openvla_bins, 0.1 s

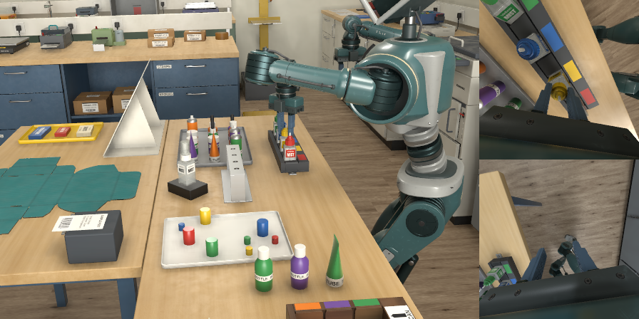R 420 -308 2049, 2 93 36, 99 -7 13, 52. L 154 -94 1773, 3 93 36, 74 22 -63, 29. Base. Camera 650, -2 -93 -36

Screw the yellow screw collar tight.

128 128 128 128 128 128 121 128 128 128 129 166 143 0 128 128 128
